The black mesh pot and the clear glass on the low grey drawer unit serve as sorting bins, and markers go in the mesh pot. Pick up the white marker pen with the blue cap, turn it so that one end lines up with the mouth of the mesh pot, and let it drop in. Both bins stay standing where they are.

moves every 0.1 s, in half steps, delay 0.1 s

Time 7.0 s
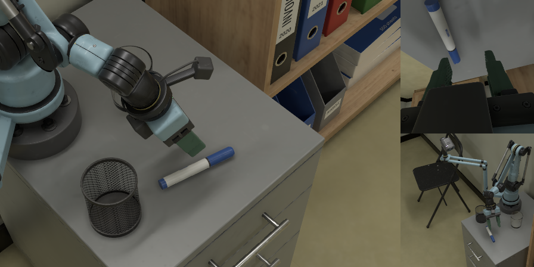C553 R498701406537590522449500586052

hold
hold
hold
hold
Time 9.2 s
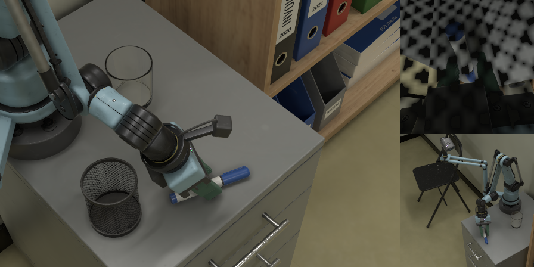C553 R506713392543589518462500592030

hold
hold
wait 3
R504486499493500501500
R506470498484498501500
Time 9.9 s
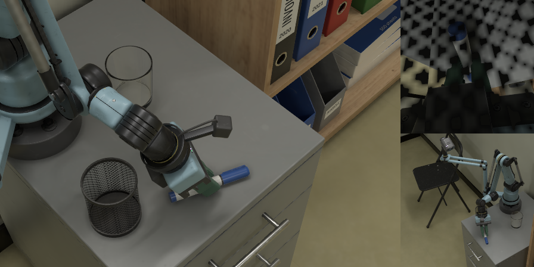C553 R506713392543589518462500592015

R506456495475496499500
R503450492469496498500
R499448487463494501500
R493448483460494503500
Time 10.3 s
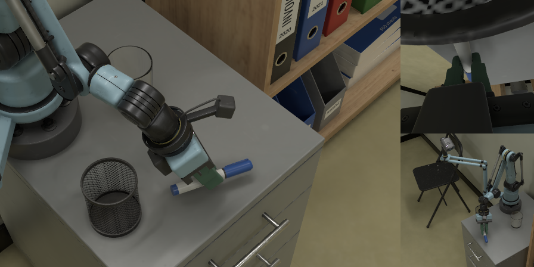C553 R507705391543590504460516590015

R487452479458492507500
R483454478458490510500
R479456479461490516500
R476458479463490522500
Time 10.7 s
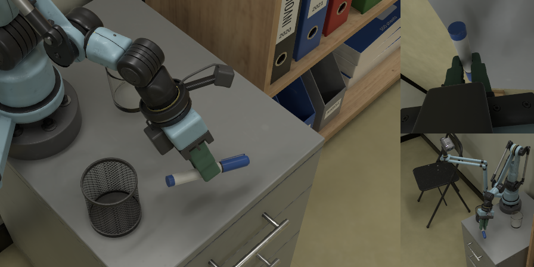C553 R505696387538591481453536581015

R471458480467492526500
R467458481470492529500
R464458484471494531500
R463456485474494534500
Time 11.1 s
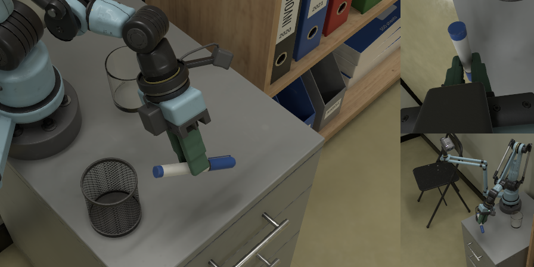C553 R499688383524590464442543569015

R464456487475494535500
R462456488479494537500
R461456489479494537500
R459456491479496537500
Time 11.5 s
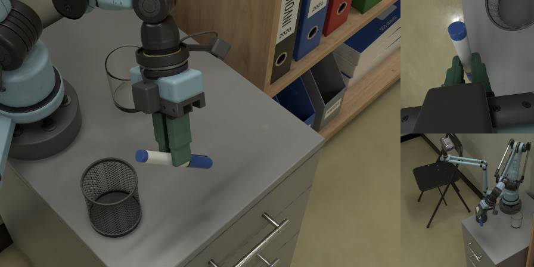C553 R492679381505587451430538560015

R459458493481496539500
R459460493479496540500
R458464492479496540500
R458470492481496539500
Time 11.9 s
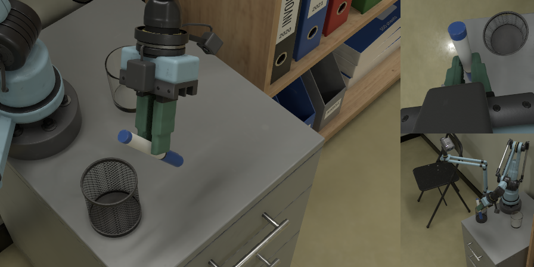C553 R484671379486578439420527553015

R454482493482496540500
R453494496484496539500
R456502496484496536500
R460508498487498530500
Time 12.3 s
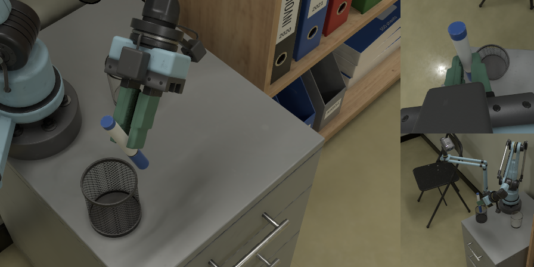C553 R476668378470565430413511548015

R469510498490498525500
R477510499493498519500
R487506498497498511500
R494502500498500504500
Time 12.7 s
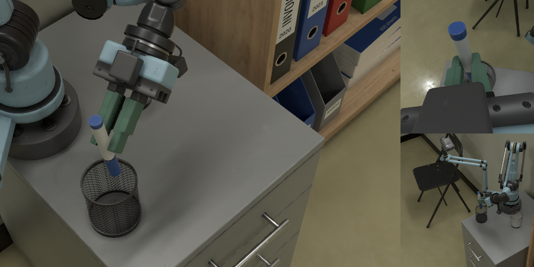C553 R470670378461554426411501546015

hold
hold
hold
R501524499
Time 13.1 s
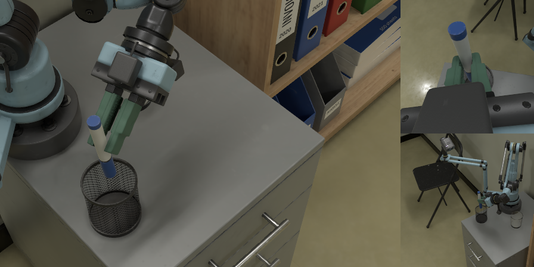C553 R470670378461554425411500547015

R501548499
R500562500
R499560501
R499550501
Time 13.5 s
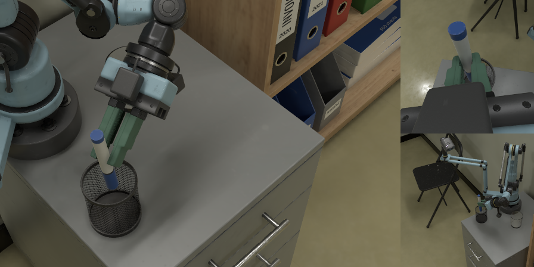C553 R470680377461553425411500546015

R500536500500500500536
R500520500
hold
hold
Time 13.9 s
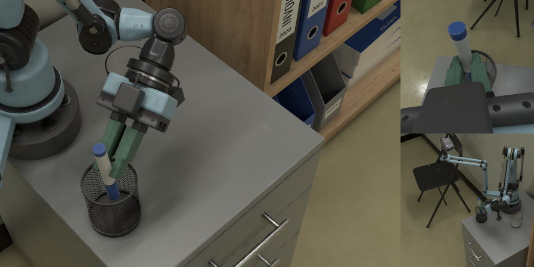C553 R470685377461553425411500546015

hold
hold
hold
hold
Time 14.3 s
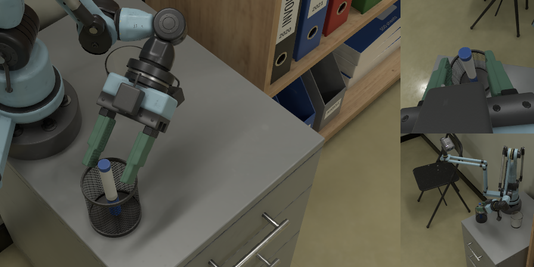C553 R470685378461553425411500546051

hold
hold
R505482506503500500500
R509464513506500498500
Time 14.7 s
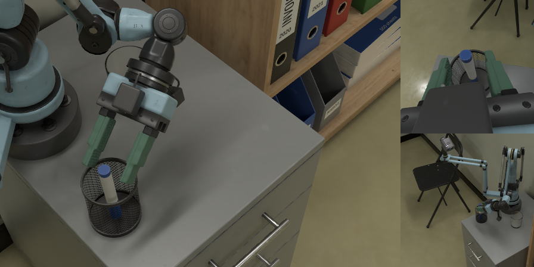C553 R470684378461554425411500546051

R513448523515500492500
R515444529522500489500
R518442535529500485500
R520442538531500483500
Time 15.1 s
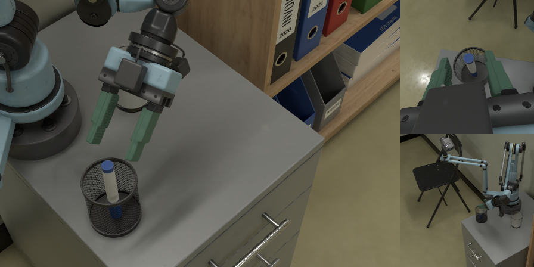C553 R473673383465566433411500547051

R519448537531500483500
R515460529525500486500
R507476517516500491500
R504490507
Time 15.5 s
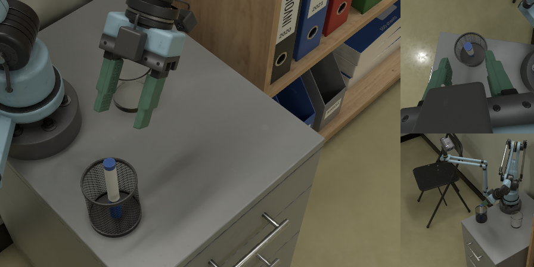C553 R476665389472579445411500546051

hold
hold
hold
hold
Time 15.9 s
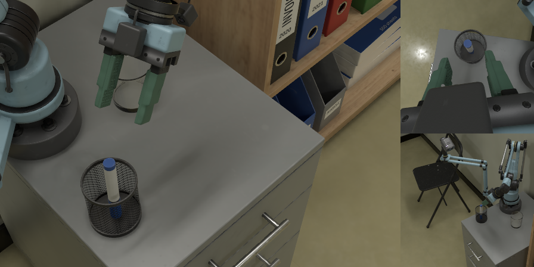C553 R476665389472579446411500546051

hold
hold
hold
hold
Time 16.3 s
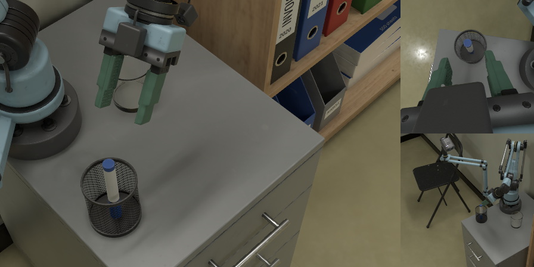C553 R476665389472579446411500546051

hold
hold
hold
hold
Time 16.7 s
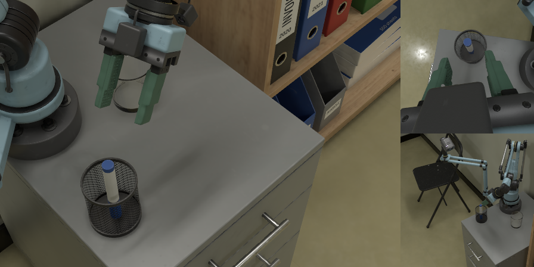C553 R476665389472579446411500546051

hold
hold
hold
hold
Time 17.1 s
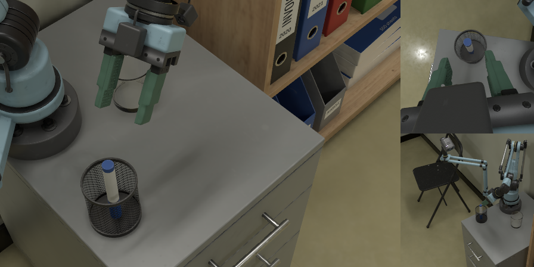C553 R476665389472579446411500546051

hold
hold
hold
hold
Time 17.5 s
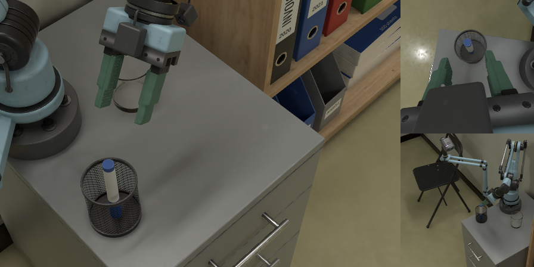C553 R476665389472579446411500546051

hold
hold
hold
hold
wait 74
done
